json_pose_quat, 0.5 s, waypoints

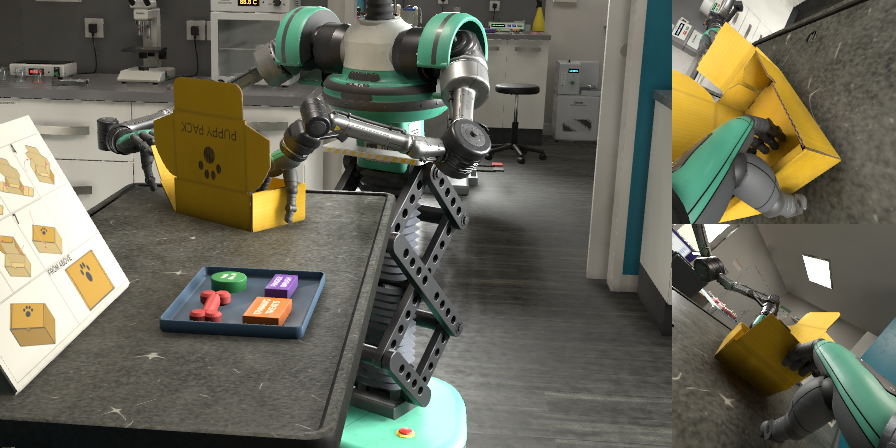R 526 -225 61, 24 71 -67, 5 68 74, 78, tips 15 1 125, 21 93 126, 4 95 125, -12 93 122, -28 95 107. L 532 91 19, 16 3 -99, 9 100 4, 72, tips 15 -4 124, 22 -94 125, 4 -89 125, -13 -90 121, -28 -92 108. Base. Camera 2000 1317 484, -78 -57 -25, -59 81 2
{"right": {"position": [0.526, -0.225, 0.061], "rotation": [0.101, 0.072, 0.910, 0.396], "gripper": 0.078, "thumb": [0.015, 0.001, 0.125], "index": [0.021, 0.093, 0.126], "middle": [0.004, 0.095, 0.125], "ring": [-0.012, 0.093, 0.122], "little": [-0.028, 0.095, 0.107]}, "left": {"position": [0.532, 0.091, 0.019], "rotation": [0.078, 0.046, 0.996, 0.017], "gripper": 0.072, "thumb": [0.015, -0.004, 0.124], "index": [0.022, -0.094, 0.125], "middle": [0.004, -0.089, 0.125], "ring": [-0.013, -0.090, 0.121], "little": [-0.028, -0.092, 0.108]}, "base": [0.000, 0.000, 0.000]}

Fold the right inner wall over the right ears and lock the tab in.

{"right": {"position": [0.532, -0.162, 0.085], "rotation": [0.131, 0.089, 0.889, 0.430], "gripper": 0.054, "thumb": [0.015, 0.012, 0.124], "index": [0.021, 0.082, 0.125], "middle": [0.004, 0.082, 0.125], "ring": [-0.012, 0.083, 0.122], "little": [-0.028, 0.086, 0.110]}, "left": {"position": [0.532, 0.091, 0.012], "rotation": [0.077, 0.046, 0.996, 0.027], "gripper": 0.071, "index": [0.021, -0.091, 0.125], "middle": [0.004, -0.090, 0.125], "little": [-0.027, -0.091, 0.109]}}
